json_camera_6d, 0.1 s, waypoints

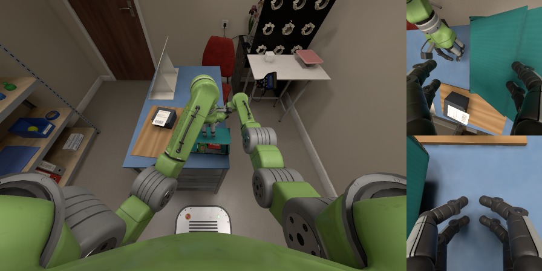R 29 -88 884, -67 36 65, 6 -84 54, 16, tips 18 -16 147, 18 16 147, -18 16 146, -18 -16 147. L 32 -64 633, 12 24 96, -6 97 -24, 117, tips 19 66 147, 18 -67 146, -18 -66 147, -18 64 147. Base. Head 0 57. Camera 1568, 0 -54 -84
{"right": {"position": [0.029, -0.088, 0.884], "rotation": [-0.740, -0.400, -0.541, 0.062, -0.841, 0.538], "gripper": 0.016, "thumb": [0.018, -0.016, 0.147], "index": [0.018, 0.016, 0.147], "middle": [-0.018, 0.016, 0.146], "ring": [-0.018, -0.016, 0.147]}, "left": {"position": [0.032, -0.064, 0.633], "rotation": [0.991, 0.032, -0.129, -0.062, 0.969, -0.238], "gripper": 0.117, "thumb": [0.019, 0.066, 0.147], "index": [0.018, -0.067, 0.146], "middle": [-0.018, -0.066, 0.147], "ring": [-0.018, 0.064, 0.147]}, "base": [0.000, 0.000, 0.000], "head": [0.002, 0.998]}

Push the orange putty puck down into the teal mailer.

{"right": {"position": [0.029, -0.088, 0.885], "rotation": [-0.740, -0.400, -0.540, 0.062, -0.841, 0.538], "gripper": 0.016, "thumb": [0.018, -0.016, 0.146], "index": [0.018, 0.016, 0.147], "middle": [-0.018, 0.016, 0.146], "ring": [-0.018, -0.016, 0.147]}, "left": {"position": [0.032, -0.068, 0.636], "rotation": [0.991, 0.027, -0.131, -0.058, 0.971, -0.234], "gripper": 0.118, "thumb": [0.019, 0.068, 0.147], "index": [0.018, -0.067, 0.146], "middle": [-0.018, -0.068, 0.146], "ring": [-0.018, 0.069, 0.146]}, "base": [0.000, 0.000, -0.001], "head": [-0.006, 0.998]}
